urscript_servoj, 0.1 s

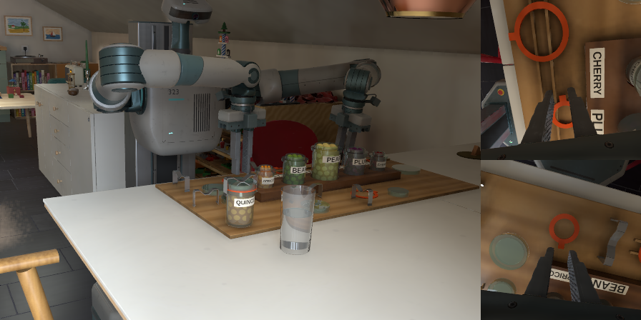R joints 105 17 -92 118 -76 85 -86, 451 6 804, 0 0 -100, -11 99 0, 24. L joints 115 70 -109 122 107 -95 -34, 432 388 786, -17 -1 -99, 98 8 -17, 24. Torso joints 462. Base. Camera 1633 -708 1171, -83 50 -24, 51 86 3
servoj([1.8342, 0.2932, -1.6103, 2.0567, -1.3342, 1.4868, -1.5076]) # right
rq_move(206) # right
servoj([2.0067, 1.2156, -1.9036, 2.1359, 1.8679, -1.6572, -0.5913]) # left
rq_move(207) # left
set_torso([0.462])
set_base([0.000, 0.000, 0.0000])

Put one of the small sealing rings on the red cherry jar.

servoj([1.9864, 1.2212, -1.9076, 2.1351, 1.8577, -1.6388, -0.5988]) # left
set_base([0.000, 0.000, -0.0001])
